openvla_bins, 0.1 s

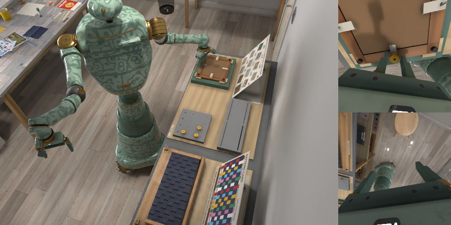R -510 182 1304, 6 61 79, -97 23 -10, 110. L 245 -368 2081, 6 61 79, -67 61 -42, 33. Base. Camera 1510, -6 -62 -79

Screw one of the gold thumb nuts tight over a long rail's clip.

128 128 128 128 128 128 255 128 128 128 125 100 92 77 128 128 128
